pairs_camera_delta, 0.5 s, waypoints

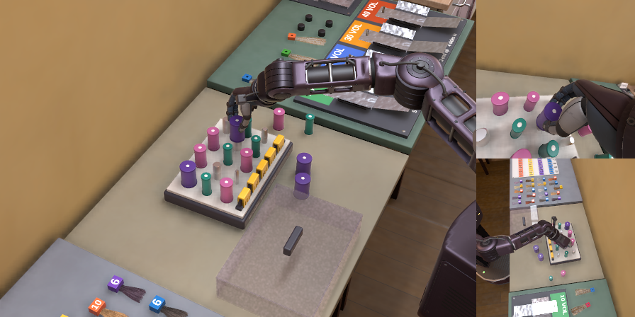R -2 -82 1404, -21 76 61, -41 -64 65, 29, tips 13 18 104, 20 60 105, 5 60 105, -9 36 47, -18 35 42. Base. Camera 1049, -1 -71 -70

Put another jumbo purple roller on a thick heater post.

position x=+1 y=+25 z=+25 rotation rx=+0.0 ry=+0.0 rz=+0.0 grip=-15 thumb thumb_x=+1 thumb_y=+12 thumb_z=-3 index index_x=-1 index_y=-6 index_z=-1 middle middle_x=+0 middle_y=-5 middle_z=-2 ring ring_x=+0 ring_y=+0 ring_z=+0 little little_x=+0 little_y=+0 little_z=+0 | base forward=+0 left=+0 turn_left=+0.0
